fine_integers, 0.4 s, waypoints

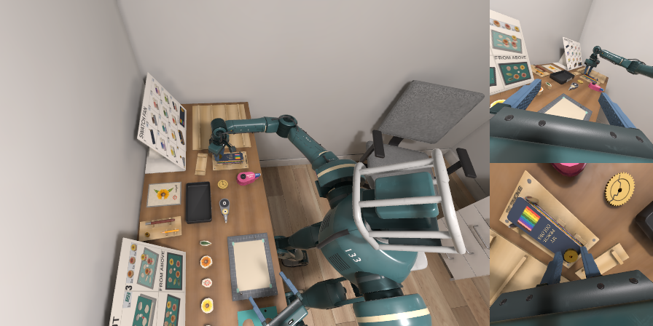R 472 -506 53, 0 0 -100, 58 81 0, 34. L 361 104 186, 46 -89 -7, -88 -46 9, 110. Base. Camera 501 166 1004, -13 -54 -83, -99 13 7
47170,-50615,5276,9623,29886,42,3423,36067,10356,18610,16367,-8968,14416,11000,0,0,0

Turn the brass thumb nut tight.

47186,-50661,5354,2185,31330,66,1611,36055,10359,18613,16366,-8968,14417,11000,-5,-3,0
